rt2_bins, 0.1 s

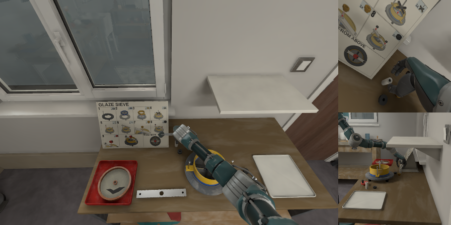R 645 -74 73, 1 -1 -100, 100 -2 1, 32, tips 15 23 124, 24 70 125, 6 70 125, -10 40 66, -22 39 60. Base. Camera 135 -7 820, 70 -3 -71, -4 -100 0

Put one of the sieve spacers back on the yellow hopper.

0 127 128 122 128 128 128 188 128 130 128 128 127 128 128 126 128 128 128 128 128 128 128 128 128 128
